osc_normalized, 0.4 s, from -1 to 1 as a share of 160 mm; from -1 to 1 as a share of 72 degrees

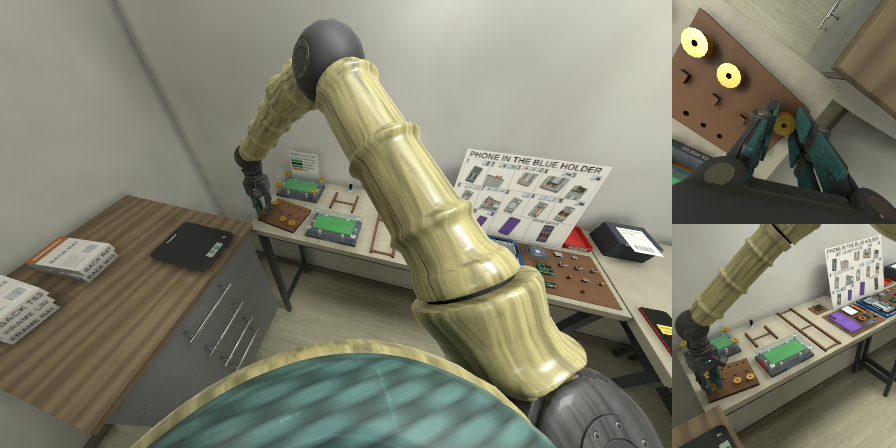R 867 29 51, -1 0 -100, 32 95 0, 24. Base. Head -19 46. Camera 127 -26 665, 66 -23 -72, -33 -95 0

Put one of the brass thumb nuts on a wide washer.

[-0.123, -0.300, 0.130, -0.001, -0.004, 0.401, 1.00, 0.000, 0.000, 0.000, 0.000, 0.000]
